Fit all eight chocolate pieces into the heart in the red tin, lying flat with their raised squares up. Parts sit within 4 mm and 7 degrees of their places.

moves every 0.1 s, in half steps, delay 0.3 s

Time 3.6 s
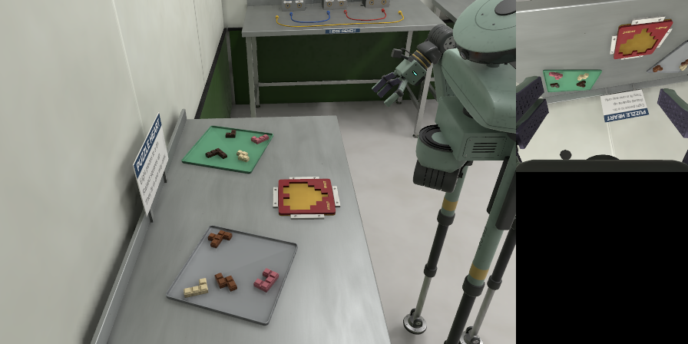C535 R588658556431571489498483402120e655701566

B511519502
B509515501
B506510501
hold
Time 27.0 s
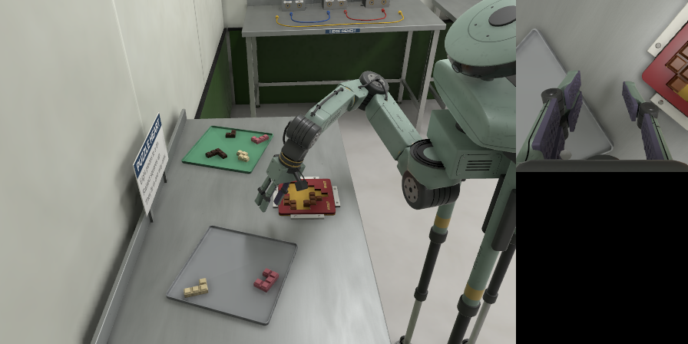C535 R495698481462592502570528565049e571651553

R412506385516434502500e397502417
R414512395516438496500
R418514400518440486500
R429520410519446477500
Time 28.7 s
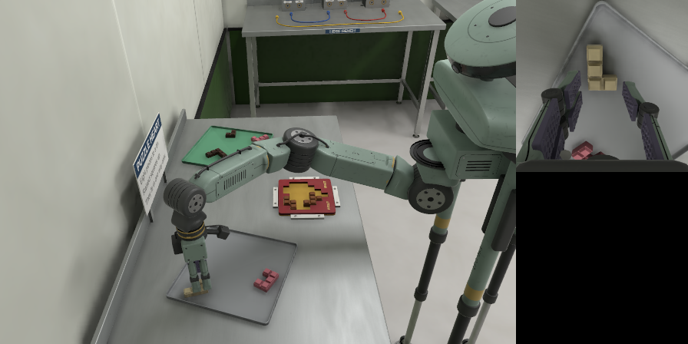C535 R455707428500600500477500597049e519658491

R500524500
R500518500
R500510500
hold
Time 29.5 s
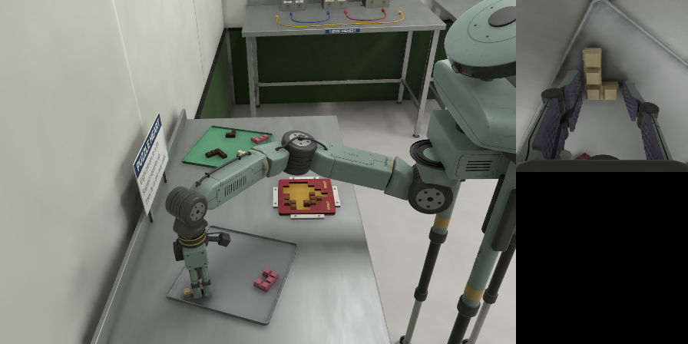C535 R455713429500600500477500597049e519662492

hold
hold
hold
R500484500
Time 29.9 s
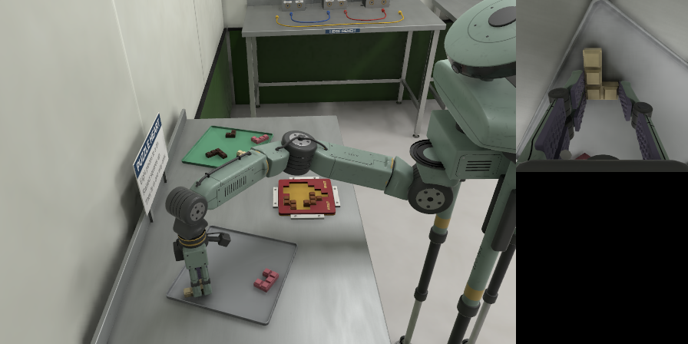C535 R455713429500600500477500597039e519662492

R501468502
R503466507499496507500
R509478518497492514500e515480548
R516484534495486524500e528478586
R526482548494480533500e543478610
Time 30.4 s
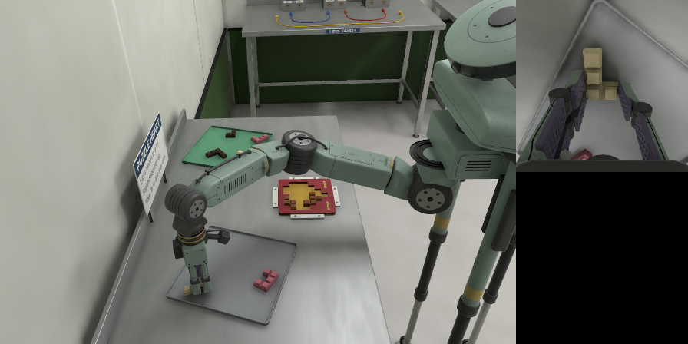C535 R455709429500600500477500597038e519660493

R535482565496474538500e558482626
R544482577502468538500e571484627
R552484591509464533500e581486620
R560486599515462526500e588492611
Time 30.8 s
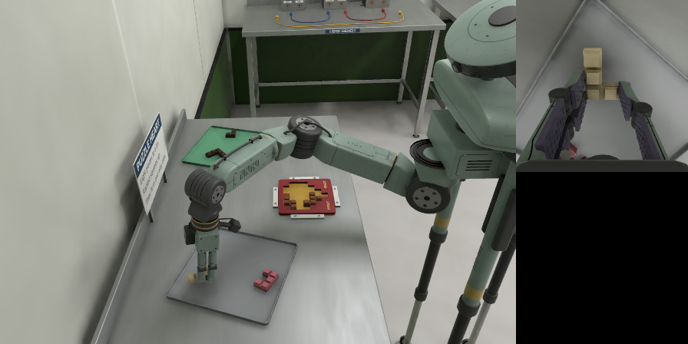C535 R459705437480598495466498594038e528655514

R566490609521460515500e592494599
R568492613526460505500e593496585
R571496620530458499500e597496575
R571498620531458496500e600498565
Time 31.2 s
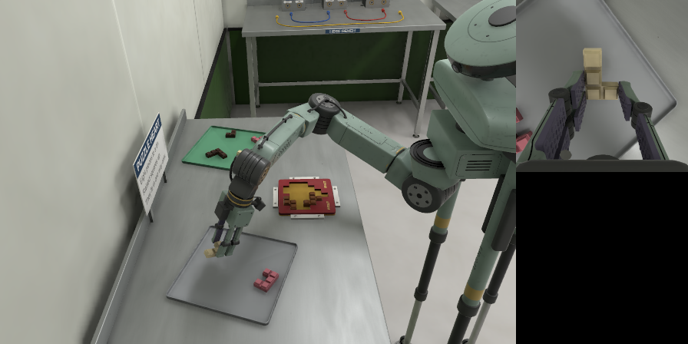C535 R471702456459591494445481582038e546653538

R569502621532460493500e604500559
R569504621532460489500e601508552
R574508619527460482500e599512542
R575510610521462472500e586512532
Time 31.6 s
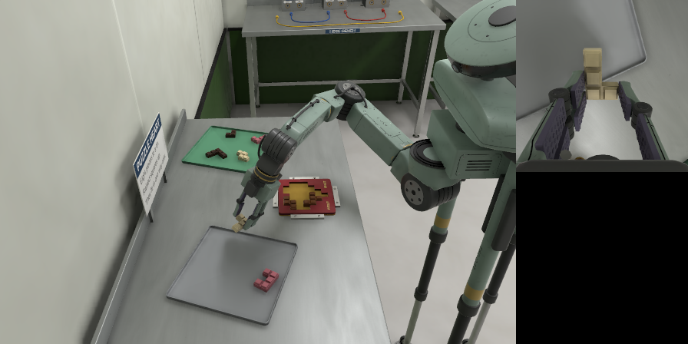C535 R485701481459591501425466556038e568653553

R573512595513464464500e567514522
R572512585506466461500e552516516
R564514571499470461500e538518513
R556516557494476464500e526522511
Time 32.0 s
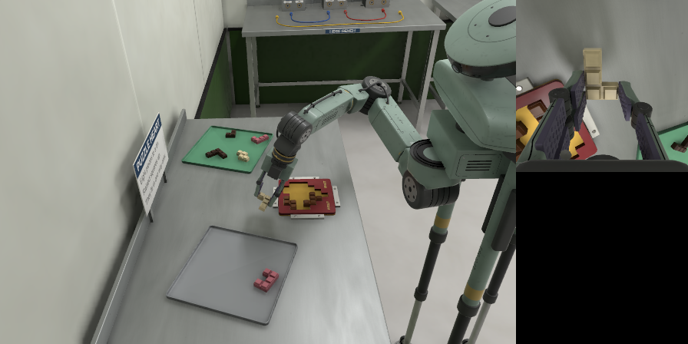C535 R501703505471595507408470526038e587656560

R539518536493484473500e511518506
R524518522494488481500e506512504
R513514510
R504510505
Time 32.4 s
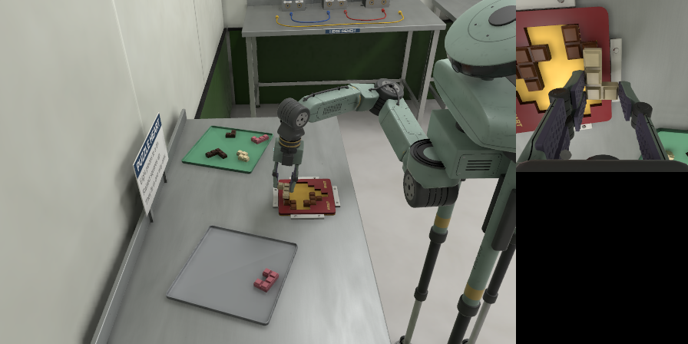C535 R514706518494600502400494507038e594660563

R500506500
hold
hold
R500500500
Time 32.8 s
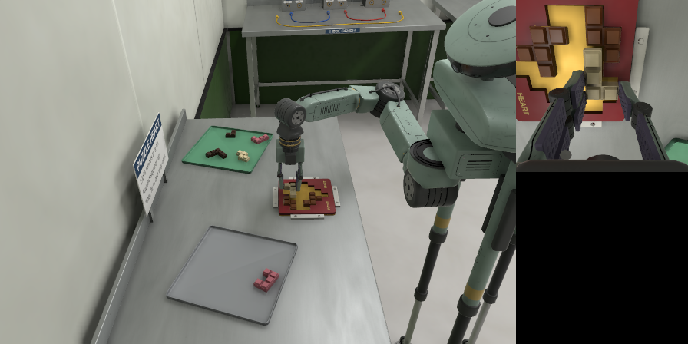C535 R516708521500600500400500503038e595661563

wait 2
R500502500
R500506500
R500508500
R500510500
R500512500
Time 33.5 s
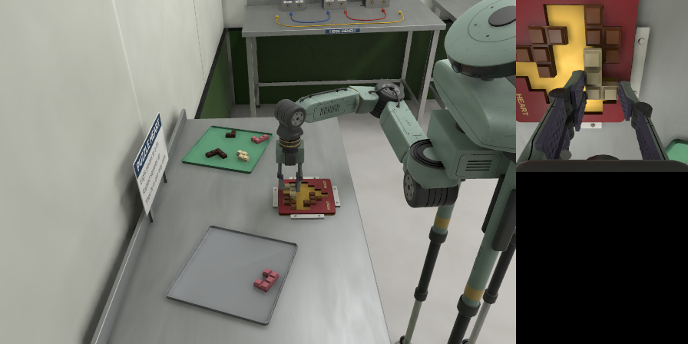C535 R516709520500600500400500503038e595661563

R500512500
R500508500
R500506500
R500504500
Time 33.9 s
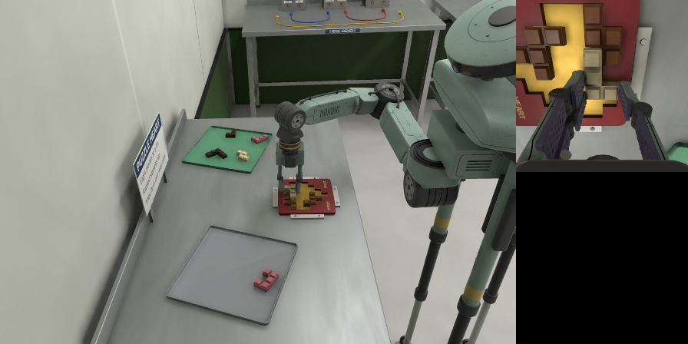C535 R516711520500600500400500503038e595663563

R499504498
hold
hold
R500500500500500500505
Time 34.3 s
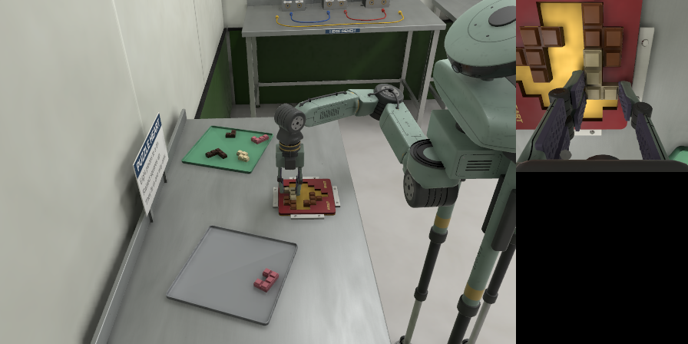C535 R516712520500600500400500503038e594663563

hold
hold
hold
hold
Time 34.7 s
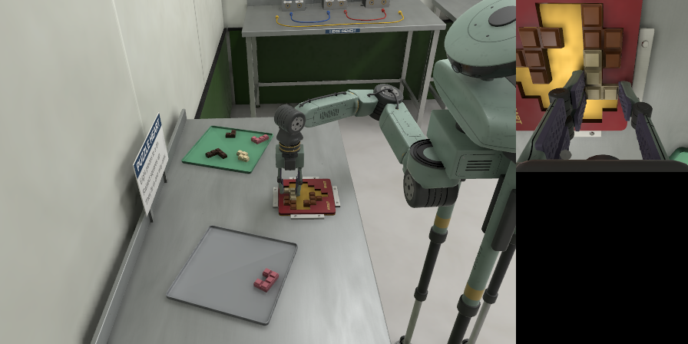C535 R516713520500600500400500503041e594663563

hold
R500490500
R499480498
R494472491503496507500
R485470480506490515526
R474466459512484525500e493476494
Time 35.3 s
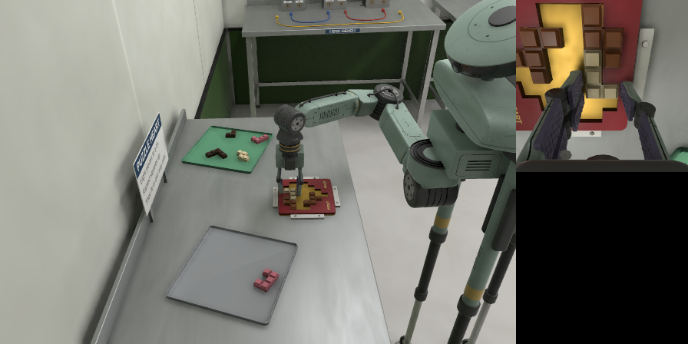C535 R516711520500600500400500503044e594663563

R463464435516478534500e481472490
R456466414513470538500e465482488
R451470397510464535500e446486485
R452478381506462526500e423482475
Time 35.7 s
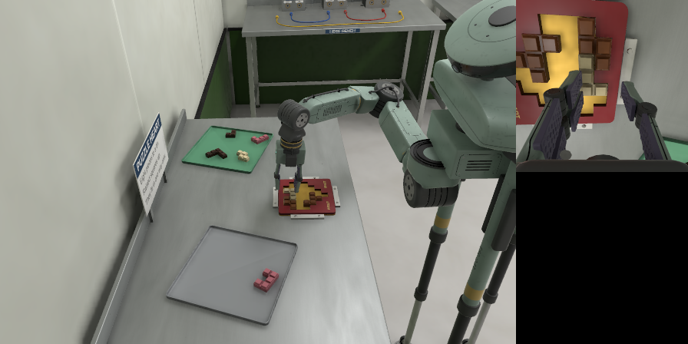C535 R512705514486599506401487494052e592658562

R456484367503458514500e403480464
R462490354503454507500e390482454
R470494352501454502500e389486444
R480500357501456497500e394488437
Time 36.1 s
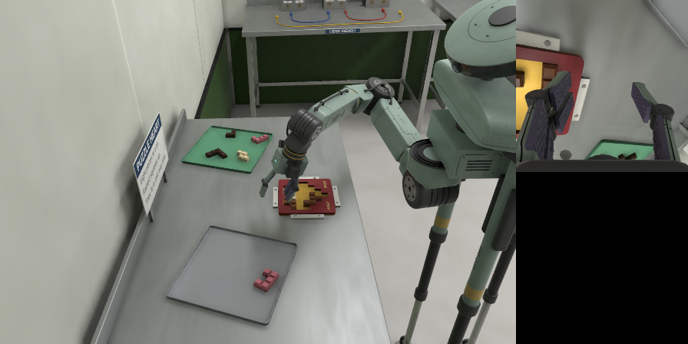C535 R502699492463593506411467468070e577654557

R489506362501456493500e397492428
R494514373506458483500e398496419
R494522386509462470500e397502406
R496530406511468463500e408508401
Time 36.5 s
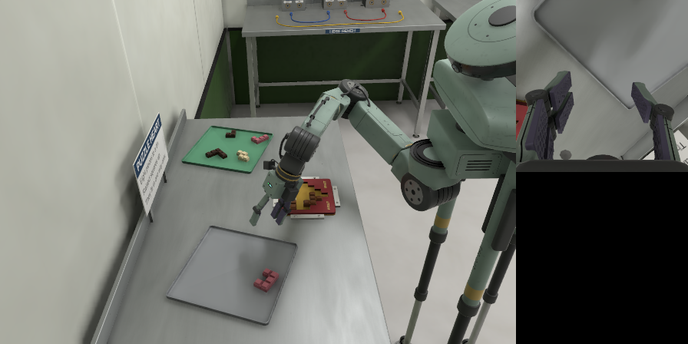C535 R496698461463593496426468441070e554651544

R499532423512474461500e422512404
R500532446511480468500e443514424
R499528466508488477500
R498518486504494490500
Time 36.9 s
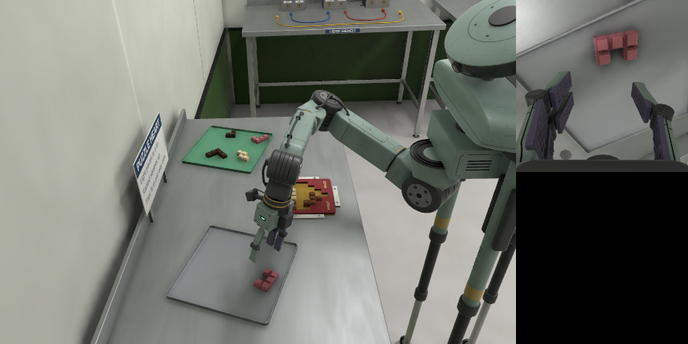C535 R495703439486599496439488422070e534652523

R500508496
hold
hold
hold
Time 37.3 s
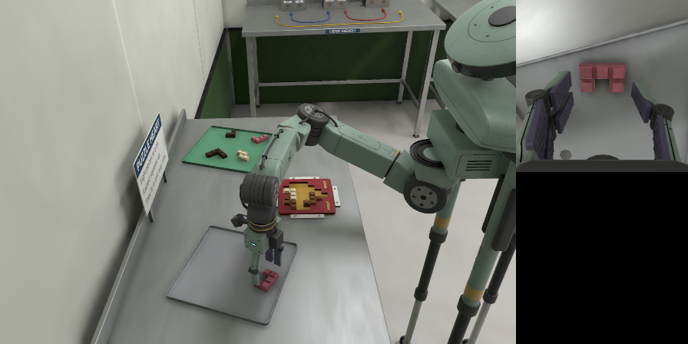C535 R495708433500600501445501417070e529654516

R498508501
R498516501
R500522500500502500500
R499522498
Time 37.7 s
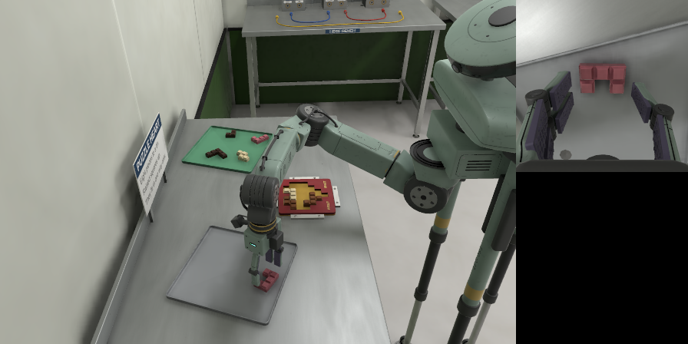C535 R495708433500600500445500417070e529654516

R500518500
R500512500
R500506500
hold
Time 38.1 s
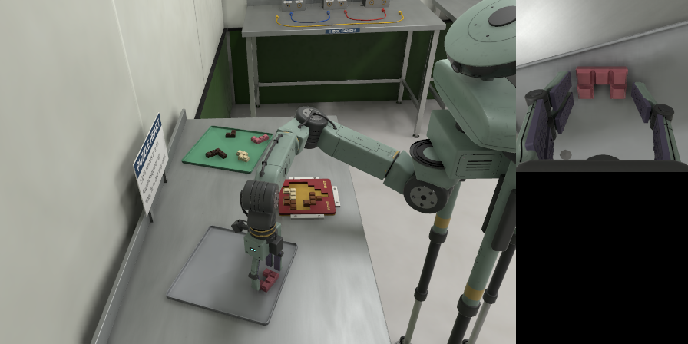C535 R495713433500600500444500417070e528657516

hold
R500500500500500500487
hold
hold
hold
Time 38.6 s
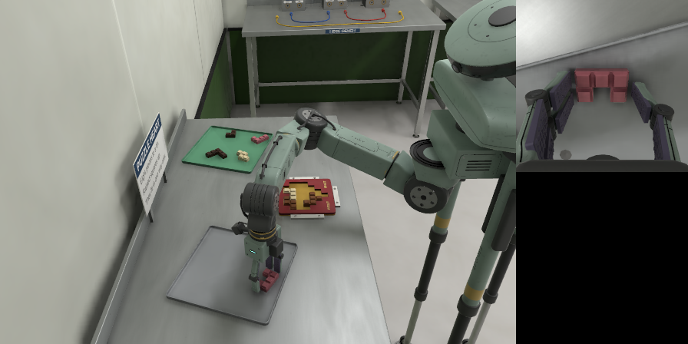C535 R495714433500600500444500417070e528657516

hold
hold
hold
hold
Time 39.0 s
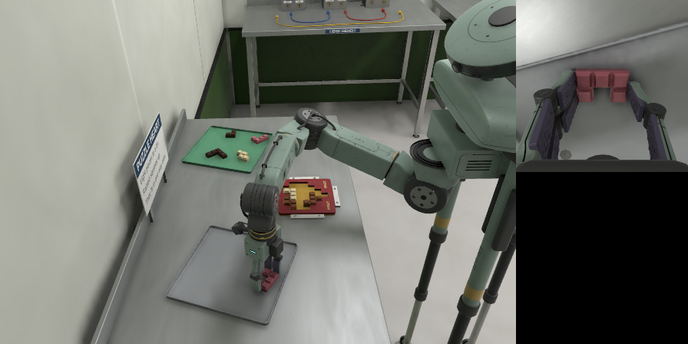C535 R495714433500600500444500417059e528657516

R500484500
R501468502e506480500
R502466506498506505500
R503476514495514513500
R506480526489528520500
R510478539486540525500
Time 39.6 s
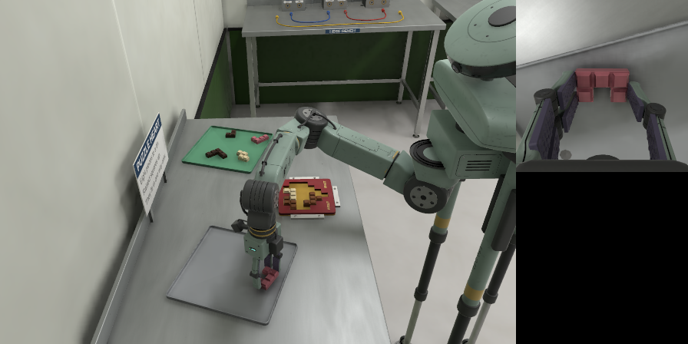C535 R495709433500600500444500417058e530654517

R512476551482554529500e568476576
R516480560479562528500e569496580
R518486570478570524500e565524579
R517490578474578517500e569524573
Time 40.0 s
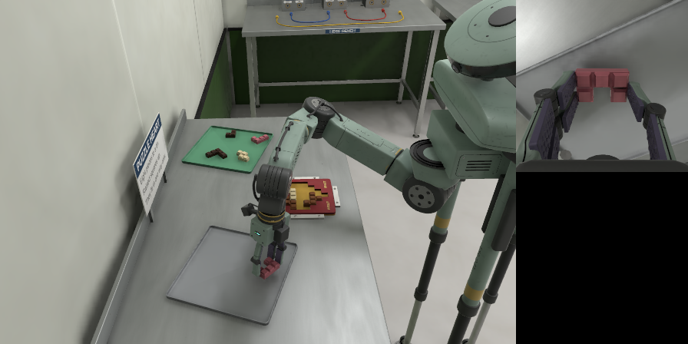C535 R497705439483598494427484433058e540651530

R520490587475584508500e576506564
R525490593474588500500e580502558
R528494595474588495500e581500551
R529498598474590495500e586502547
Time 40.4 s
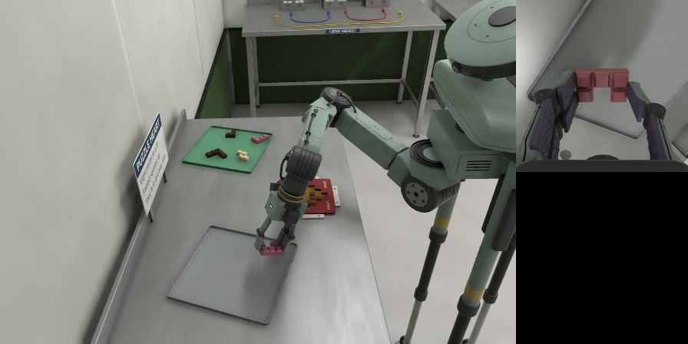C535 R500702454463593492409463483058e555654546

R534502600476592495500e591500543
R540504598476590495500e593502538
R545508594478586489500e587502529
R547510589480582482500e577500520
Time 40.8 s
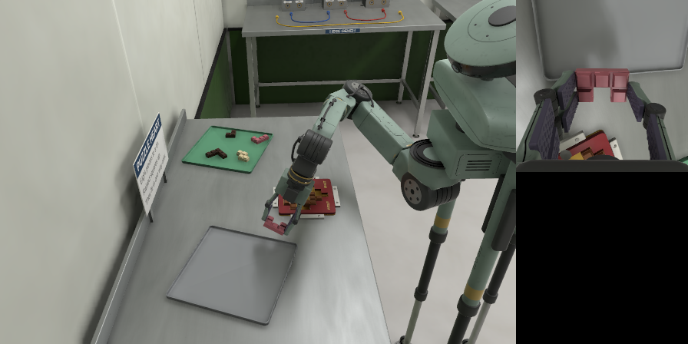C535 R506701474462592499418467547058e573654556

R547514578481576475500e564498513
R547516567483570470500
R544518555485560467500
R538518545487548469500
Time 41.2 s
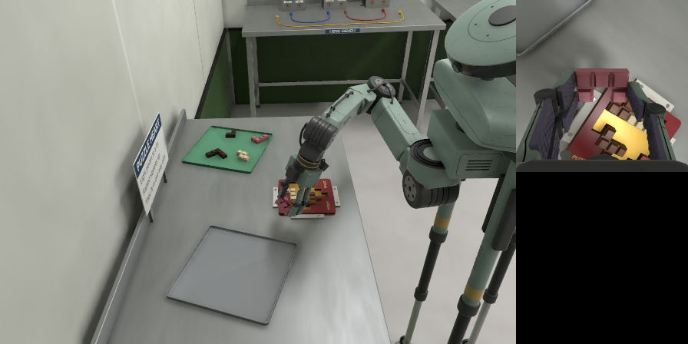C535 R516702494472596505460483590058e590655561

R527518530492534475500
R518516517496522484500
R507514508497510493500
R502510504
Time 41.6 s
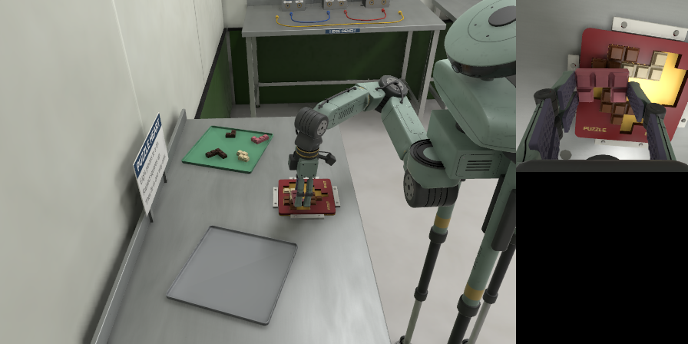C535 R525706505495600501497499600058e596656562

hold
R500502500502500499500
hold
hold
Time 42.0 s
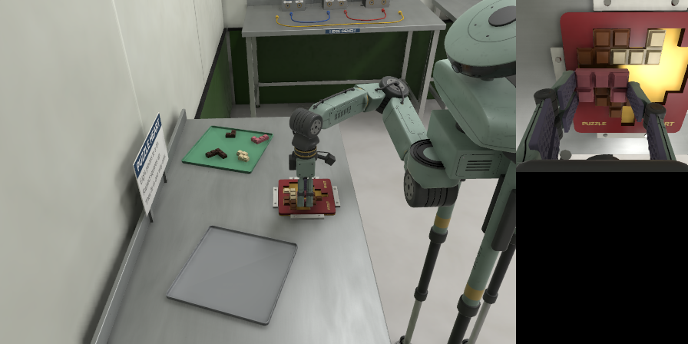C535 R526709506500600499504501600058e597657562

hold
R499502498
R499504498
R500508500
R500510500e505500502
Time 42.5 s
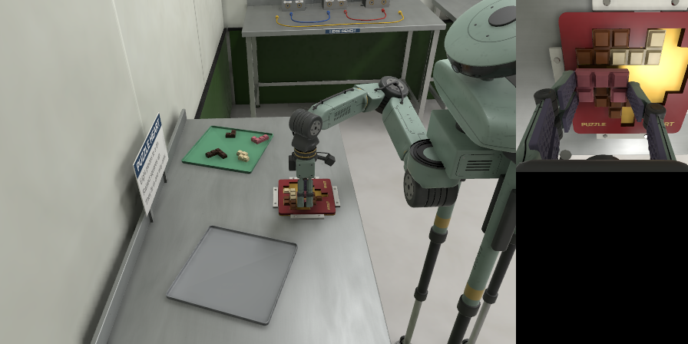C535 R526709506500600500504500600058e596656562

R500512500e505500502
R500510500
R500508500
R500506500
